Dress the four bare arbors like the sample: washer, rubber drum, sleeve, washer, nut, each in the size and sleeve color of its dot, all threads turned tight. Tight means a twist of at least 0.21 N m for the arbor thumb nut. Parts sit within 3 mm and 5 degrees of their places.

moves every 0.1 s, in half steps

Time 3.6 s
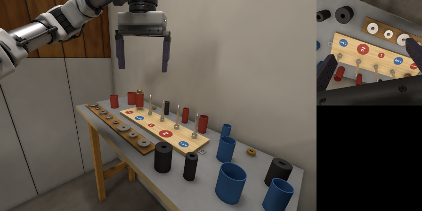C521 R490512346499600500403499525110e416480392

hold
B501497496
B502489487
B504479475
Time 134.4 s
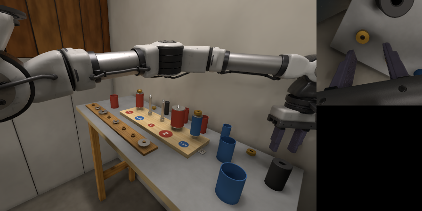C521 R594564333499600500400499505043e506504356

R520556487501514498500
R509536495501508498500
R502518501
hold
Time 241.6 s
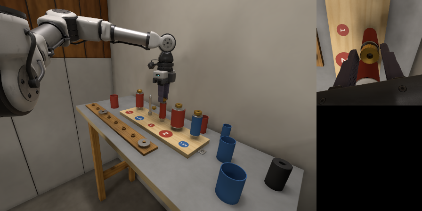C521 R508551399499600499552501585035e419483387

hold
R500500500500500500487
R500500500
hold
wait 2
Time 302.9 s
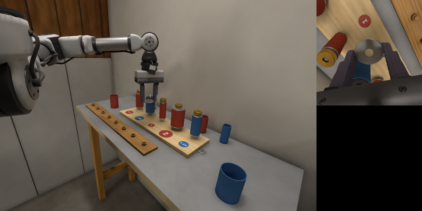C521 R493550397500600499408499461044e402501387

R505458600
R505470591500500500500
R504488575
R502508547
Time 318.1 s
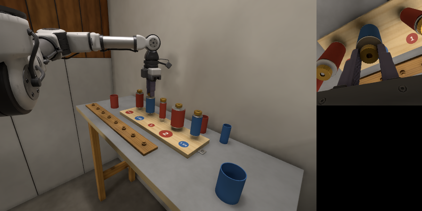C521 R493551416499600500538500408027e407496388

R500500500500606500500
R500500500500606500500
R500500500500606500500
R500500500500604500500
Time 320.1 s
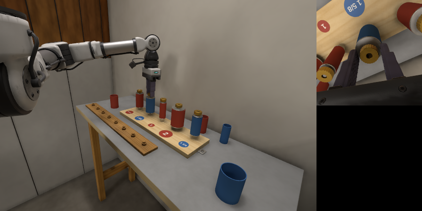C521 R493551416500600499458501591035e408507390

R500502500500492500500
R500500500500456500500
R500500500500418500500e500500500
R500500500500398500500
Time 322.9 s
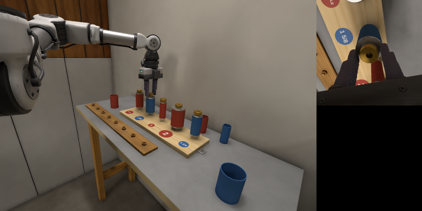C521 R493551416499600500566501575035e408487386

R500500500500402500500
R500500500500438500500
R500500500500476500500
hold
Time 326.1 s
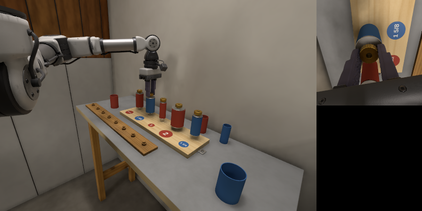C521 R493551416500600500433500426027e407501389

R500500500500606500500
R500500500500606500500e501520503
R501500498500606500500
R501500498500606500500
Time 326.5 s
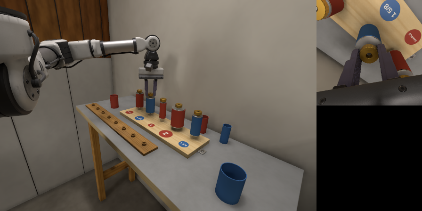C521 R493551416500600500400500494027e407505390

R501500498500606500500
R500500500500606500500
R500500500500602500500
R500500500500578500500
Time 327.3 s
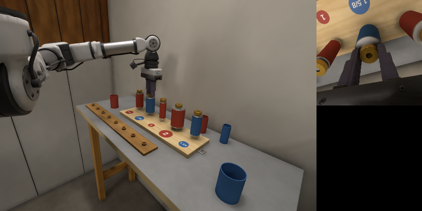C521 R494551416500600500444500583027e408507390

R498500499500532500510
R498500499500522500508
hold
hold
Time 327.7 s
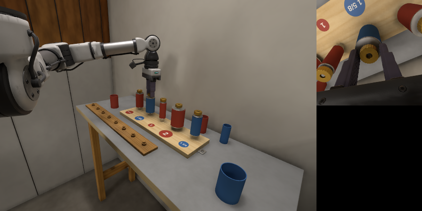C521 R493551416500600500455500589037e408507390

R500500500
hold
R500500500500492500500
R500500500500456500500
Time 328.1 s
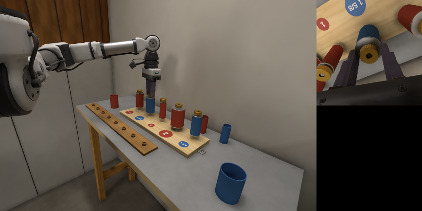C521 R493551416500600500450500587035e408507390

R500500500500416500500
R500500500500398500500
R500500500500394500500e500498500
R500500500500392500500
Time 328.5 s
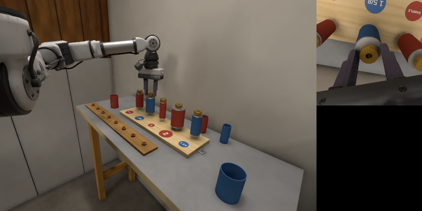C521 R493551416500600500405500530035e407506390

R500500500500392500500
R500500500500394500500
R500500500501394498500
R500500500501394498500
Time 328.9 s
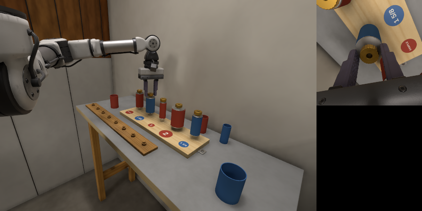C521 R493551416500600500411500454035e407504390

R500500500498394499500
R500500500498394499500
R500500500500392500500
R500500500500392500500
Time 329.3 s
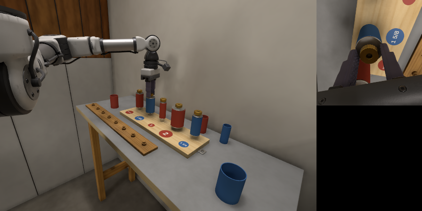C521 R493551416500600500470500405035e407501389

R500500500500394500500
R500500500500394500500
R500500500500394500500
R500500500500394500500e501490498
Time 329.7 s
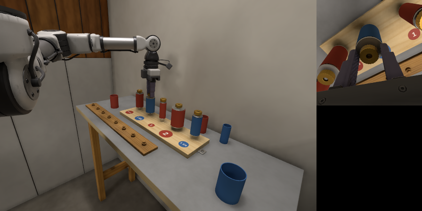C521 R493551416499600500546500411035e407498389

R500500500500392500500
R500500500500392500500
R500498500500394500500
R500500500500394500500
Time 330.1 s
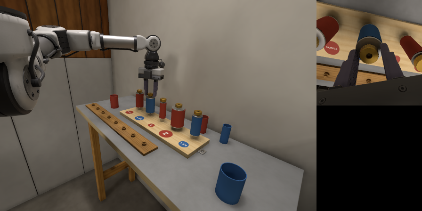C521 R493551416499600500595501470035e408494388

R500500500500394500500
R500500500500394500500
R500500500500394500500
R500500500500392500500
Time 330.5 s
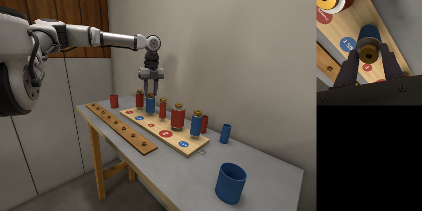C521 R493551416499600499589501546035e408490387

R500500500500392500500e503480495
R500500500500394500500
R500500500500402500500
R500500500500438500500
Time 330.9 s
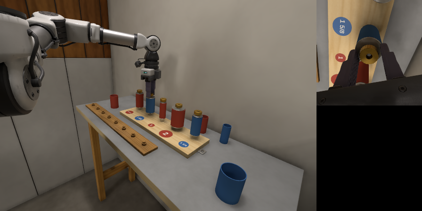C521 R493551416499600499535501594035e409485385

R501498498500476500500
hold
R500500500500500500487
hold
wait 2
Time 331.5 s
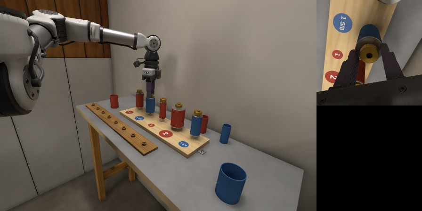C521 R493551416499600499531501595035e409484385

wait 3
R500500500500500500494
hold
hold
R500500500500544500500
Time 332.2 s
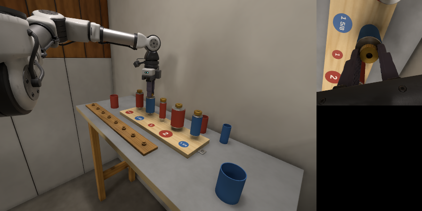C521 R493551416499600499534501594027e409484385

R500500500500588500500
R500500500500606500500
R500500500500606500500
R500500500500606500500e494532508
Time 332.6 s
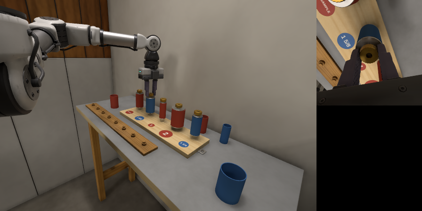C521 R493551416499600500590501544027e408489386

R500500500500606500500
R500500500500606500500
R500500500500606500500
R500500500500608500500
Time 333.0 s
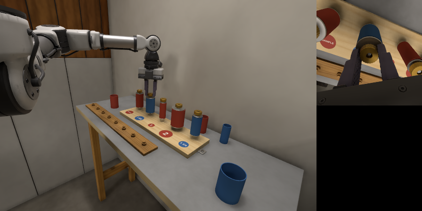C521 R493551416499600500595501468027e407494388

R502500501500608500500
R502500501500606500500
R502500501500606500500
R502500501500606500500
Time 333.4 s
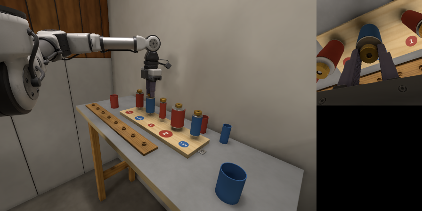C521 R493551416499600500544500410027e407497389

R502500501500608500500
R502502501500608500500
R502502501500606500500
R502502501500606500500
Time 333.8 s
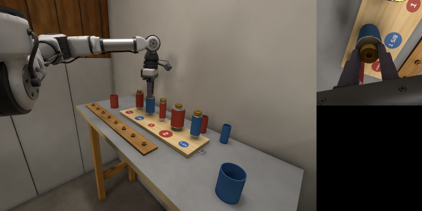C521 R493551416499600500468500405027e407500389

R502502501500608500500
R502502501500608500500
R500502500500606500500e501520503
R500502500500606500500
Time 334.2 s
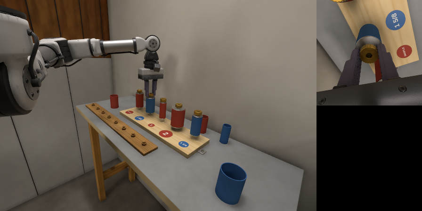C521 R493551416500600500410500456027e407503389

R501502498500606500500
R501502498500606500500
R500502500500608500500
R500502500500608500500
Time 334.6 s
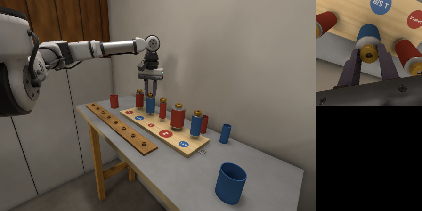C521 R494551416500600500405500532027e407506390

R500502500500606500500
R500502500500606500500
R500502500500600500510
R500502500500564500508
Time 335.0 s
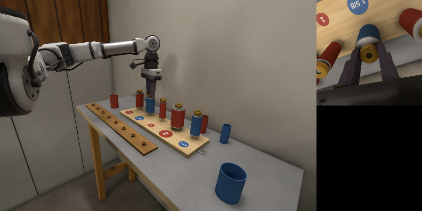C521 R494551416500600500451500587027e408507390

R500502500500524500500
hold
hold
hold
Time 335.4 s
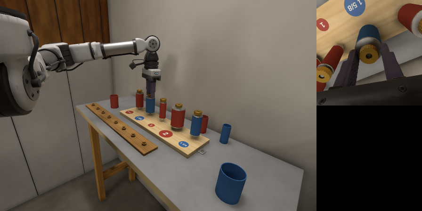C521 R494552416500600499455500589035e408508390

R500498500500492500500
R500498500500456500500
R500500500500418500500e500500500
R500500500500398500500
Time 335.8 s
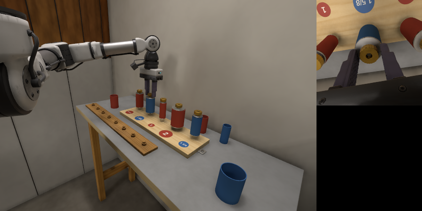C521 R494552416500600500423500564035e408507390

R500500500500394500500
R500500500500394500500
R500500500500394500500
R500500500498392499500
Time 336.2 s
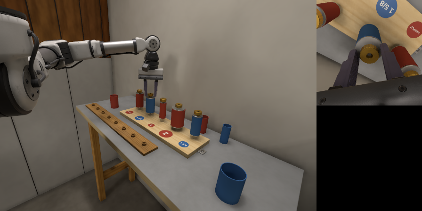C521 R494552416500600500400500491035e407505390

R500500500498392499500
R500500500500394500500
R500500500500394500500
R500500500500394500500
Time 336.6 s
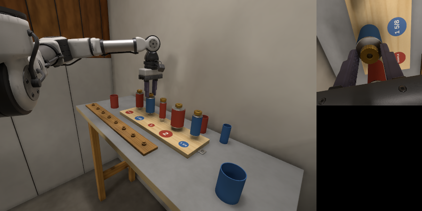C521 R494552416500600500429500430035e407502389

R500500500500392500500e496494498
R500500500500392500500
R500500500500394500500
R500500500500394500500
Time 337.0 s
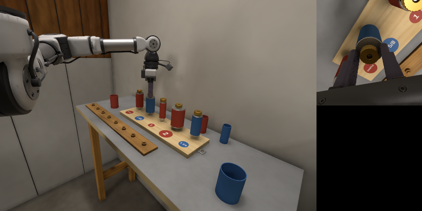C521 R494552416499600500509500400035e407500389

R500500500500394500500
R498500499500394500500
R500500500500394500500
R500498500500392500500
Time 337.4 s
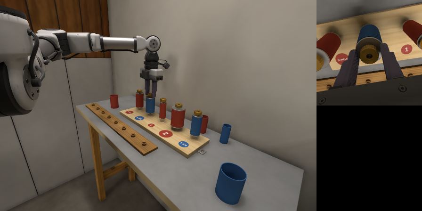C521 R494552416499600500577501436035e407497388

R500500500500392500500
R500500500500394500500
R500500500500394500500e499490497
R500500500500394500500
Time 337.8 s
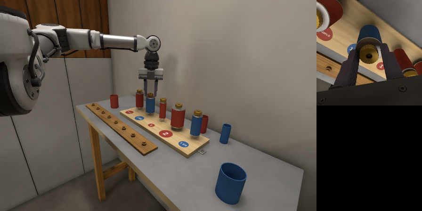C521 R493552416499600499600501509035e408493388

R500500500500394500500
R500500500500394500500
R500500500500392500500
R500500500500392500500
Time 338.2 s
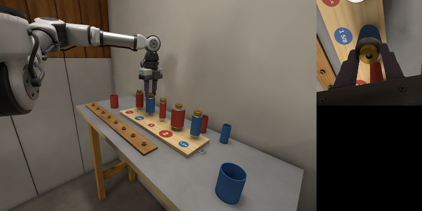C521 R493552416499600499564501577035e408489387

R500500500500400500500
R501500498500438500500
R500500500500478500500
hold
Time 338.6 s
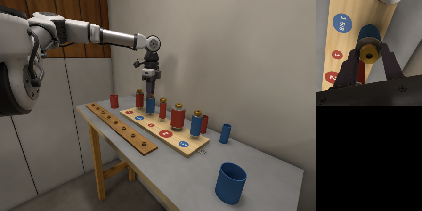C521 R493552416500600499531501595035e408485386

R500500500500500500487
hold
hold
hold
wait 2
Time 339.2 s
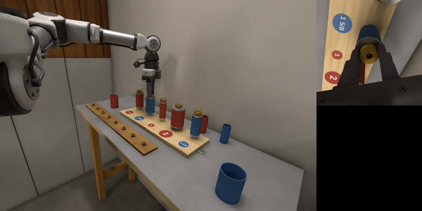C521 R493552416500600499531501595027e408485386

hold
R500500500500500500494
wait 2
R500500500500544500500
R500500500500588500500
R500500500500604500500
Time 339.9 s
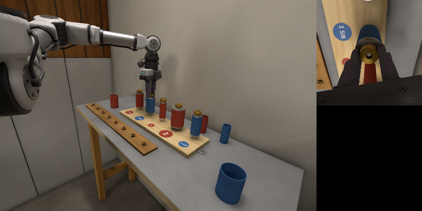C521 R493552416499600499566501575027e408487386

R500500500500606500500
R500500500500606500500
R500500500500606500500
R500500500500608500500e497526505
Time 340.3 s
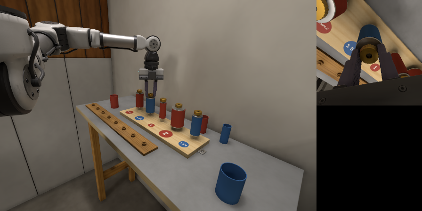C521 R493552416499600500600501507027e408492387

R500500500500608500500
R500500500500606500500
R502500501500606500500
R502500501500608500500
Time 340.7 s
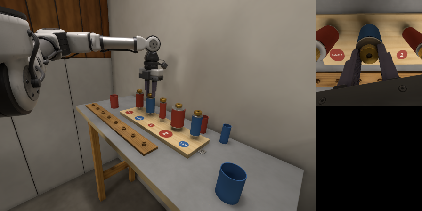C521 R493552416499600500575501434027e407496388

R502500501500608500500
R502500501500606500500
R502500501500606500500
R502500501501608498500
